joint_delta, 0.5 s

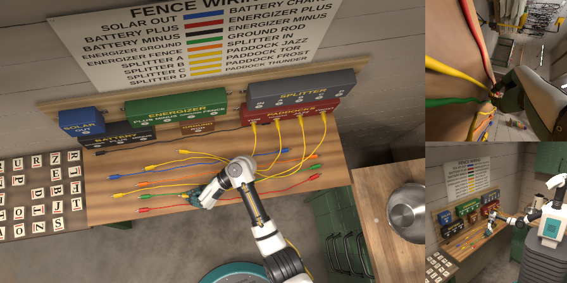R joints 42 -5 56 61 -100 -154, 560 25 15, 44 71 -55, -85 53 1, 0, tips 11 41 124, 19 59 127, 7 44 66, -9 40 59, -21 40 53. Torso joints 429. Base. Camera 372 12 1293, 25 -9 -96, -35 -94 0

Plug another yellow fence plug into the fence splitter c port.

R374505708475579634500t506512496i500483493m500501497r499502498l500501498
